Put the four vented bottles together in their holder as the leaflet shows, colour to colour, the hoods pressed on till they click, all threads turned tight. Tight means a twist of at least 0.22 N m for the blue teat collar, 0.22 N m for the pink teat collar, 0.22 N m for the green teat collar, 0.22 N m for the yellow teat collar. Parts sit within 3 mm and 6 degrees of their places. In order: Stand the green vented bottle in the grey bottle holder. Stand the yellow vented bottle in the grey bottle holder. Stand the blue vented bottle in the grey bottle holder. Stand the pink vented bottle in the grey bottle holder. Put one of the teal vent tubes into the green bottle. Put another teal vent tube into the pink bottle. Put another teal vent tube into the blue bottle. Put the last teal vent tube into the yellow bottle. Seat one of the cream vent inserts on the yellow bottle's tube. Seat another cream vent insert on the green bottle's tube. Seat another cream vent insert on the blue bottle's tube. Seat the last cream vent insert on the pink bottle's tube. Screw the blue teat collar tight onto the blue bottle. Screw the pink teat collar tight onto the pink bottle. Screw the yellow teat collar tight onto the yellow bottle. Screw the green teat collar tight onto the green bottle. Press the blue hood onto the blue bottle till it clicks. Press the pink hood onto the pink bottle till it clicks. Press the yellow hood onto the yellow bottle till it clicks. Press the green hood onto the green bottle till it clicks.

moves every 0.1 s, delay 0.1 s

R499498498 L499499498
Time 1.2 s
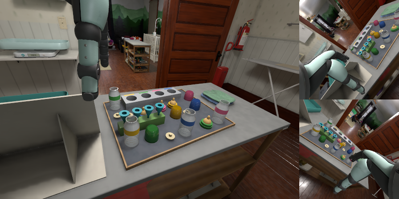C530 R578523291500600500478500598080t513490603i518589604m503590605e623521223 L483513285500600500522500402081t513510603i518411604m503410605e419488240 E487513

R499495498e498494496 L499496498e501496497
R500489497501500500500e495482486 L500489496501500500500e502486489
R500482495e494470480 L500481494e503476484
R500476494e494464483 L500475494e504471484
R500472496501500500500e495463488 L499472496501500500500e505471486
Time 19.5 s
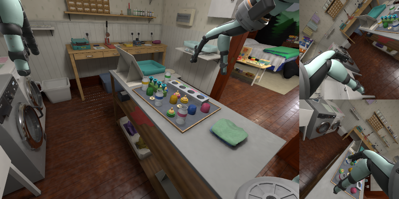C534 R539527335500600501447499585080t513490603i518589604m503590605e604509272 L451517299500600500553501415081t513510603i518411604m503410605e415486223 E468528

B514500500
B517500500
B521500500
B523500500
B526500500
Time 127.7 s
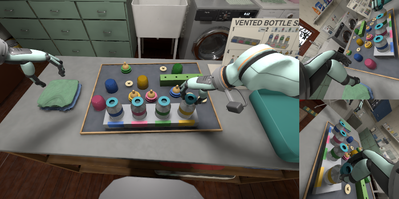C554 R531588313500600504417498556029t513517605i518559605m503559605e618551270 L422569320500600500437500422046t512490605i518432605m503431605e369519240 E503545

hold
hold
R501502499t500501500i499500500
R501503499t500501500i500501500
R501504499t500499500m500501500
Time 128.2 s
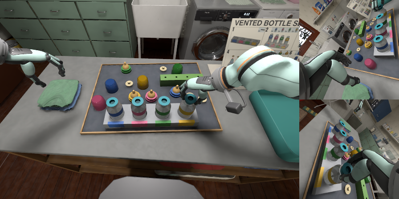C554 R531588313500600504417497556030t513516605i518559605m503559605e618552270 L422569320500600500437501422046t512490605i518432605m503431605e369519240 E503545

R501505499t500498500i500502500m500502501
Rt500497500i500503500m500504501
Rt500497500i500504500m500505502
R501500499499503500500t500493500i500508500m500511502
R502495500499506500500m500513503
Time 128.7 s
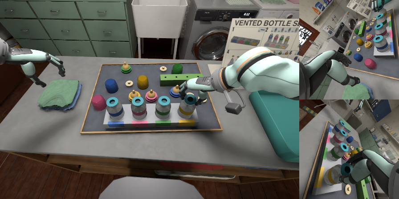C554 R531588313500600504417497556035t512513605i518563605m503559603e618552270 L422569320500600500437500422046t512490605i518432605m503431605e369519240 E503545

R506490504499510499500t500497499m500514502
R512487509499513499500m500507501
R520494515499515500500t500501500m500499500
R526504521499515500500
R530512525499515500500m500496499
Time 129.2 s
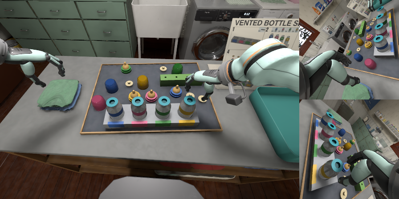C554 R538585319501600502432499574048t512509604i518569605m503572606e619548269 L422569320500600500437501422046t512490605i518432605m503431605e369519240 E503545

R531517527500515500500
R530522526500515500500
R528525523500515500500
R522524518500515500500
R516522512500514500500
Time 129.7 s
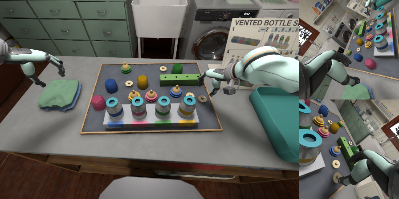C554 R553597333500600500456500590047t512509605i518569605m503569605e621552265 L422569320500600500437500422046t512490605i518432605m503431605e369519240 E503545

R509518506500512500500
R504512502500509500500
R501505500501505500500
hold
hold
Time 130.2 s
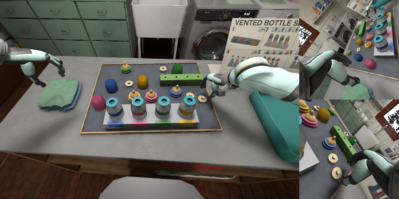C554 R557605336500600500472500596047t512509605i518569605m503569605e621557265 L422569320500600500437500422046t512490605i518432605m503431605e369519240 E503545

R500508499500500500500t500502500i500497500m500498500
R500517500t500507500i500492500m500492500
R500519500t500511500i500488500m500488500
R500516499t500511500i500489500m500489500
R500511498t500504500i500494500m500495500
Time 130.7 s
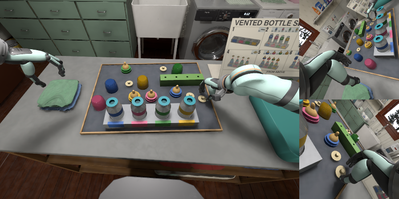C554 R557612336500600500472500596031t512517605i518560606m503560605e620561265 L422569320500600500437500422046t512490605i518432605m503431605e369519240 E503545

R500506499t500505500i500497500m500497500
R500502499t501504499i500497499
Rt500503500i500499500
hold
hold
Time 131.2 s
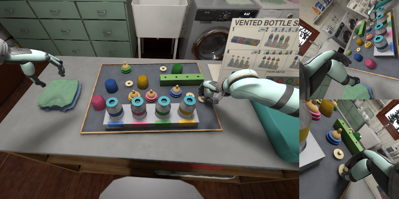C554 R557615336500600500472500596019t513523605i518555605m503556605e620563265 L422569320500600500437500422046t512490605i518432605m503431605e369519240 E503545

Rt500505500i500495500m500495500
Rt500506500
Ri500494500m500495500
Rt500506500i500494500m500495500
Ri500494500m500495500
Rt500501499i500499499m500495500
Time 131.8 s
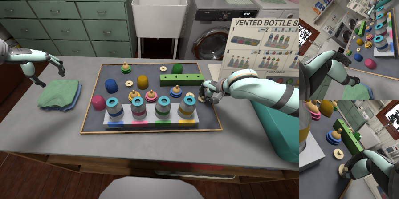C554 R557615336500600500472500596009t513528605i518550606m503550605e620563265 L422569320500600500437500422046t512490605i518432605m503431605e369519240 E503545

Ri500500499m500495500
Rm500495500
Rt501507499i500494499m500500499
Rt501512497i499491498m500500499
R501497499500499500500
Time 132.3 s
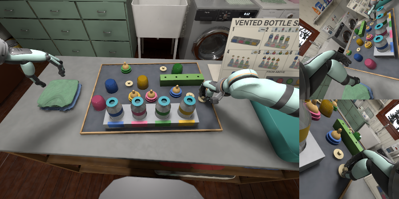C554 R557615336500600500472500596006t513528605i518549606m503544606e620563265 L422569320500600500437500422046t512490605i518432605m503431605e369519240 E503545

R501495499500497500500m500499499
R500488499501493500500
R499480498501488500500i500491497
R497473496500484500500
R495466494499483500500
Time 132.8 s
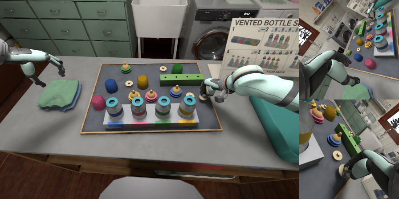C554 R556610336500600501461499592005t512530605i518549606m503545605e621560264 L422569320500600500437500422046t512490605i518432605m503431605e369519240 E503545

R490460491500484501500t502510497i499490497
R485457487500484501500t502511497m500498499
R480458482499483500500t503512496i498489496
R477462478499483500500
R473466475500484500500
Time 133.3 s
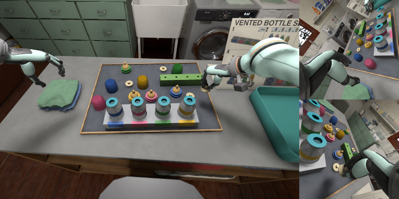C554 R550589330500600500434500575004t512530605i518549606m503545604e621549265 L422569320500600500437500422046t512490605i518432605m503431605e369519240 E503545

R470471472500484500500m501498499
R470480473499483500500
R473492476499483501500
R481501482499485501500
R490507490500488500500
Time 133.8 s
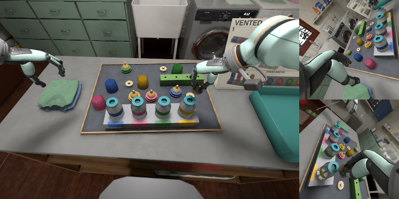C554 R535577316500600500414500551004t512530605i517549606m504545604e618544270 L422569320500600500437500422046t512490605i518432605m503431605e369519240 E503545

R496507495500492500500t502511497i500490497m500499500
Rt502509498i500491497
hold
R500499499
hold
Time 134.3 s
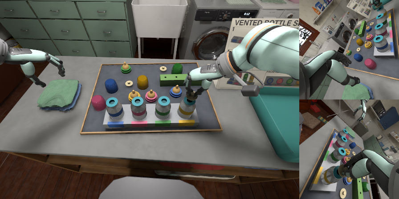C554 R532580314500600500408500540004t512530605i518549606m504545605e617547272 L422569320500600500437500422046t512490605i518432605m503431605e369519240 E503545

R501501499499500504500
R503503498498499511500
R505505497499499514500
R505505498503500514500
R503504498504501510500t502511496i499490496
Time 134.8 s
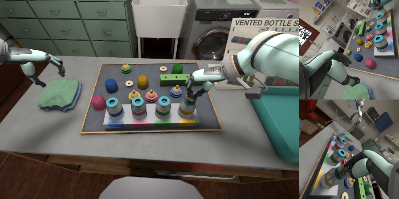C554 R532582313487599498409489540004t512529605i518549606m504545605e620551267 L422569320501600500437501422046t512490605i518432605m503431605e369519240 E503545

R501504499502500505500
R500504499
R501502498
R501501498499500498500
R501500499498500495500
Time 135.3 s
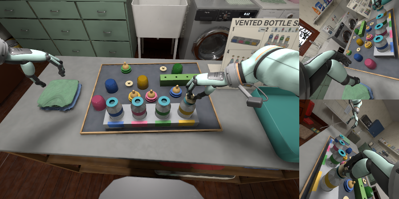C554 R533584313477597502411478539004t512530605i518548606m504545605e623556262 L422569320500600500437500422046t512490605i518432605m503431605e369519240 E503545

R499500499497500492500
R497500500496500491500
R496501501496500491500
R497502501496500491500
R498502500498501494500
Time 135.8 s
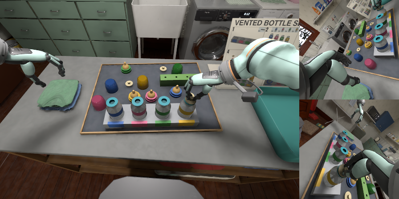C554 R532586314491599496409493540004t512530605i518548606m504545605e619552269 L422569320500600500437500422046t512490605i518432605m503431605e369519240 E503545

R499500499t503510497
R501500499500500499500
R501500499t504512496i499489496
Rt504513496
R500499499t502507498i499495498
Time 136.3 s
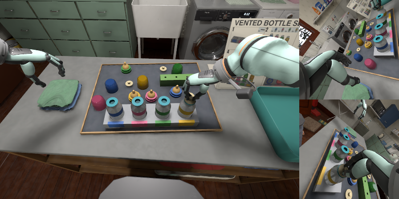C554 R532586314497600493409500541004t512530605i519548606m504545605e617551272 L422569320500600500437500422046t512490605i518432605m503431605e369519240 E503545

Rt499500500i499500500m500501500
R500498498t500499500i499501500
Rt500498500i500502500m500502500
R501496499500501500500t500498500i500502500m500503500
R501491499500503500500t500497500i500503500m500504500
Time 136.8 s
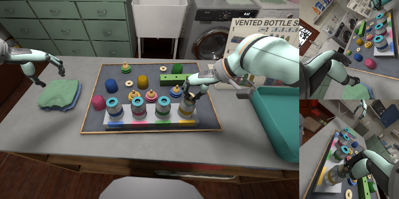C554 R531586314497600493409500541008t512527605i518550606m504546605e617551272 L422569320500600500437500422046t512490605i518432605m503431605e369519240 E503545

R502490503501507500500t500493499i500508499m500510500
R506494512502511499500t501492499i500509499m500512500
R511503521502513499500t501494500
R514515528501513499500i499503500m500505501
R516525532501513499500
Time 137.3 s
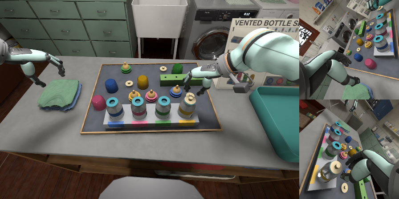C554 R535585321497600496417500556027t513520604i518560605m504559605e618549271 L422569320500600500437501422046t512490605i518432605m503431605e369519240 E503545

R517531534502513499500
R516532531503514498500
R513528525502514498500
R509521518502512498500
R506515511502510498500
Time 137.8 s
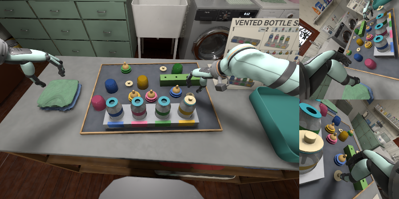C554 R543601338499600498434501575028t513519605i517559605m504560606e615557273 L422569320500600500437500422046t512490605i518432605m503431605e369519239 E503545

R503509505502507499500
hold
hold
hold
R501508499t500504500i500499500m500499500
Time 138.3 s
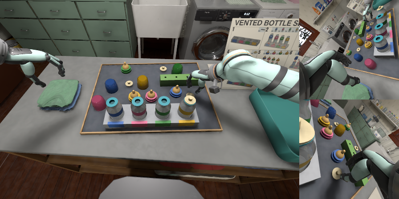C554 R544605340500600500440500580028t513519605i517559605m504560606e614559274 L422569320500600500437500422046t512490605i518432605m503431605e369519240 E503545

R501517500t500508498i500496499m500498499
R500518500t500504500i500497500m500497500
R500516499500500500500t500503500m500499500
R501511498t500505499i500497499m500498499
R500506499t500500499i500499500m500499500
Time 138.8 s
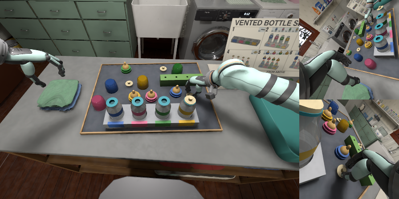C554 R544614340500600500441500580020t513524604i517557605m504557605e613564273 L422569320500600500437500422046t512490605i518432605m503431605e369519240 E503545

R500502499t500498500m500499500
hold
Rm500499500
R500499499
Rt500502500i500497500m500498500
Rt500504500i500495500m500495500
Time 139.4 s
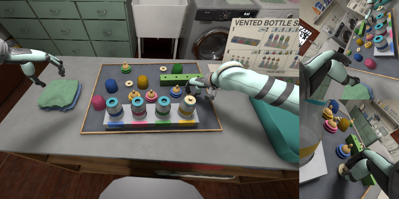C554 R544615340500600500441500580019t513523604i517555605m504556605e613565273 L422569320500600500437500422046t512490605i518432605m503431605e369519240 E503545

hold
Rt500504500i500495500m500495500
Rt500504500i500495500m500495500
Ri500495500m500495500
Rt500499500i500499500m500495500
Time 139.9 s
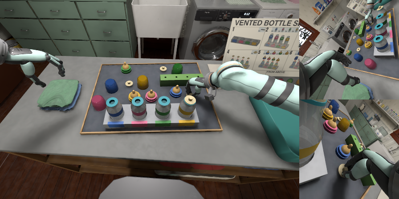C554 R544615340500600500441500580009t513528605i517550606m504549605e613565273 L422569320500600500437500422046t512490605i518432605m503431605e369519240 E503545

Rm500495500
Rt500501500i500498499m500497500
Rt500506498i500495498m500500499
Rt501511498i500492498m500500499
Rt501513496i500491497m500499498
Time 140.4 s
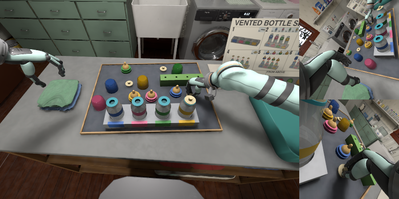C554 R544615340500600500441500580006t513527604i518549605m504544605e613565273 L422569320500600500437500422046t512490605i518432605m503431605e369519240 E503545

hold
R501496499500499500500i499490496m500498499
R500492499500497500500
R499484499500495500500t502510497
R499477498500493500500
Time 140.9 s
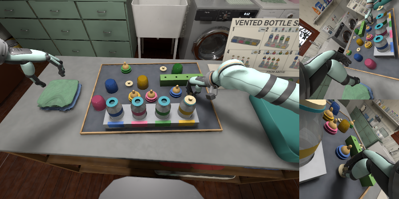C554 R544613340500600499438500579004t512529604i518548606m504544604e613564273 L422569320500600500437500422046t512490605i518432605m503431605e369519240 E503545

R496469495500491500500
R492464492500491500500
R486461488500492500500
R481460484500492501500
R477462481500491501500
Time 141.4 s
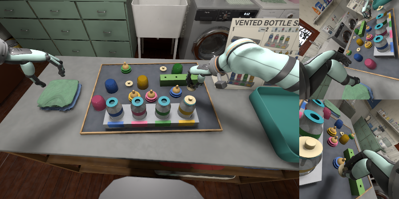C554 R539595336500600500426500568004t512529604i518548606m504544604e614555275 L422569320500600500437500422046t512490605i518432605m503431605e369519240 E503545

R473466478499491500500t503511497
R470471476499492500500
R468475474500492500500
R466480472500491500500
R466486472500491500500
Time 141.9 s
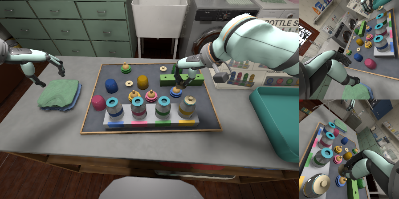C554 R522579323500600500416500555004t512529604i518548606m504543604e609546281 L422569320500600500437500422046t512490605i518432605m503431605e369519240 E503545

R470495475499491501500
R477503480499492501500
R486508488500493501500
R494509494500494501500
R499505497
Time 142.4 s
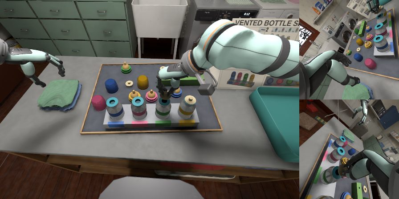C554 R509579314500600500409500541004t512529604i518548606m504543604e602546287 L422569320500600500437500422046t512490605i518432605m503431605e369519240 E503545

hold
hold
Rt504511496m500500501
R501499499
R503501499500500504500
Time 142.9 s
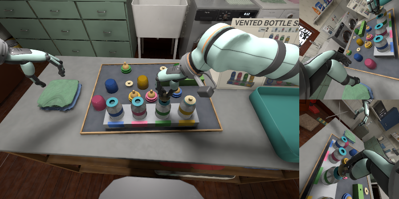C554 R509580313500600500408500540004t513529604i518548606m504544605e601548287 L422569320500600500437501422046t512490605i518432605m503431605e369519240 E503545

R505504499500500509500
R505505498502500512500
R504504498504500512500
R502504499503500507500
R500505499
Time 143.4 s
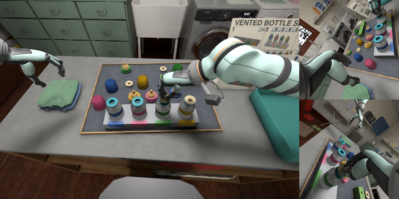C554 R510583313483598503410483540004t514529604i518549606m504544605e607556282 L422569320500600500437501422046t512490605i518432605m503431605e369519240 E503545

R501503499
R502501498
R502500498499500497500t501511497m500499499
R501500499497500494500
R499500500496500491500
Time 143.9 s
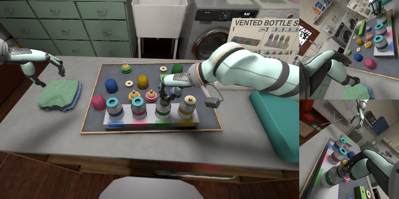C554 R510585313485599502409486540004t513529604i518549606m504543605e608557281 L422569320500600500437500422046t512490605i518432605m503431605e369519240 E503545

R497501500496500490500
R496502500497500491500
R497502501497500493500
R499500500498500496500
hold
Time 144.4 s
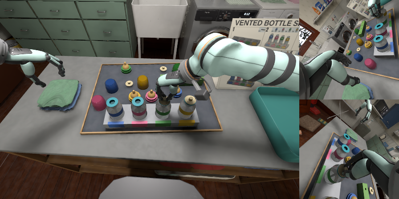C554 R509586314500600495409502540004t513529605i518548606m503543604e601551287 L422569320500600500437500422046t512490605i518432605m503431605e369519240 E503545

R501500499
hold
Rt502509498i499493498
R501499499t501503499i500498499
R501498499t500499500i500501500m500501500
Rt500499500i500501500m500502500
R500498499t500498500i500502500m500503500
R500494498500503500500t500498500i500502500m500503500
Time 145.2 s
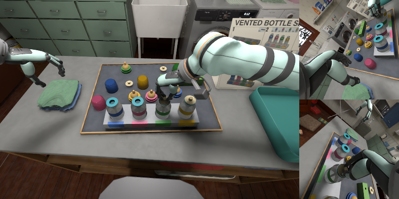C554 R509586314501600495409503540007t513527605i518550606m503544604e601550288 L422569320500600500437500422046t512490605i518432605m503431605e369519240 E503545

R500489499501507500500t500494500i500506500m500508501
R497484504501512500500t500491500i500509500m500513501
R492482510501515500500t500494500
R483490519501516500500m500508500
R476500528501517500500
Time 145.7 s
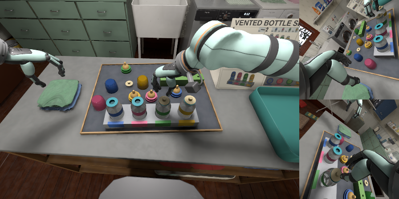C554 R506580317500600496418503558026t513519605i518559606m503557605e598545290 L422569320500600500437500422046t512490605i518432605m503431605e369519240 E503545

R473507533501517500500
R471511535502517500500
R471515534502517500500
R472517533502517500500
R473519533503516500500
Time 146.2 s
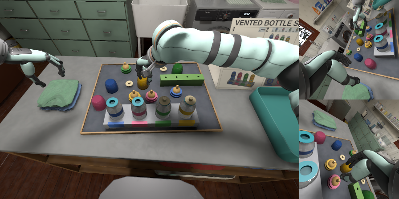C554 R491586336500600496441503581028t513519605i518560606m503560605e579545299 L422569320500600500437500422046t512490605i518432605m503431605e369519239 E503545

R473520533503516500500
R473522533502517500500
R474523531502517500500
R478522526503517500500
R484519519503516500500
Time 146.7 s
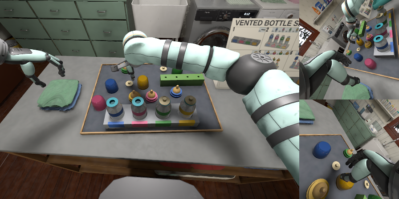C554 R476598354500600498470502595028t513519605i518560606m503560605e554550302 L422569320500600500437500422046t512490605i518432605m503431605e370519239 E503545

R490514512502514500500
R495510506502511500500
R499505502
R501501500501502500500
hold
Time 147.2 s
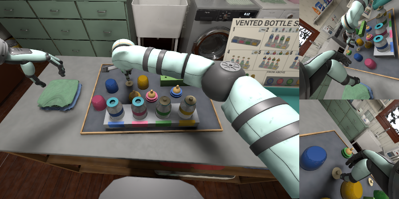C554 R471605360500600500489500599028t513519605i518560606m503560605e540554300 L422569320500600500437500422046t512490605i518432605m503431605e370519239 E503545

hold
R500508498t500504500i500496500m500498501
R501517498t500505499i499497499m500499500
R501518499t501509498i499494498m500498499
R501515499t500501500i500498500m500499500
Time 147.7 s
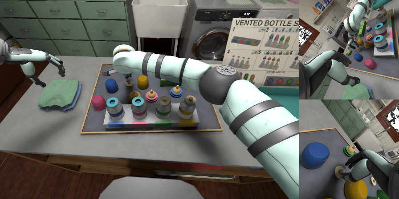C554 R471610360500600500489500599022t513522605i518557605m503558605e539556299 L422569320500600500437501422046t512490605i518432605m503431605e370519240 E503545

R501511499t500503500i500497500m500498500
R501506499t500506499i500496500m500497500
Rt500498500i500501500m500498500
hold
hold
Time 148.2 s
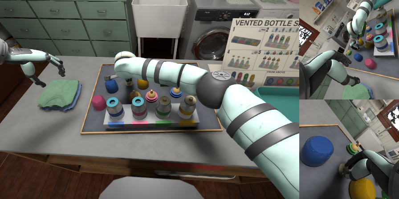C554 R471615360500600500489500599015t513527604i518553605m503556605e538559298 L422569320500600500437501422046t512490605i518432605m503431605e370519239 E503545

hold
hold
R502498498
hold
hold
hold
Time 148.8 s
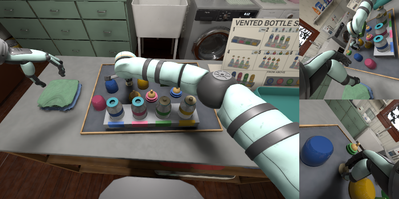C554 R471615360500600500489500599020t513523604i518556605m503556605e538559298 L422569320500600500437500422046t512490605i518432605m503431605e370519239 E503545

Rt500504500i500496500m500495500
hold
Rt500504500i500496500m500495500
Rt500504500i500495500m500495500
Rm500495500
Rt500503500i500495500m500495500
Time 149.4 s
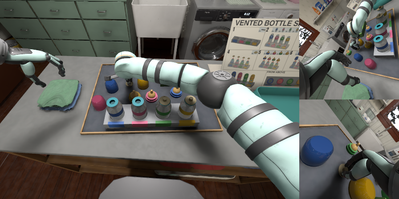C554 R471615360500600500489500599010t513527604i518551605m503549605e538559298 L422569320500600500437500422046t512490605i518432605m503431605e370519239 E503545

Rt500499500i500500499m500495500
Rm500495500
Rt500504499i500497499m500500499
Rt501509498i500494499m500499499
Rt500507498i500495499m500501499
